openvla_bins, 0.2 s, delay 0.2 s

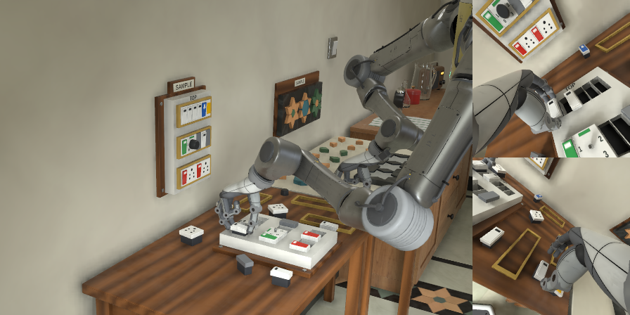R 325 113 1644, -2 96 29, -86 -17 48, 58, tips 13 14 134, 25 87 136, 7 89 136, -11 43 71. L 8 169 1445, -2 95 30, 86 17 -48, 42, tips 13 -20 134, 26 -78 135, 6 -78 135, -11 -46 60. Camera 647, 2 -96 -29

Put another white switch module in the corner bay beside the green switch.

128 135 130 128 130 128 110 129 131 128 128 125 128 128 125 128 128 128 128 128 126 127 128 128 128 122 128 131 129 128 124 128 128 124 128 128 128 128
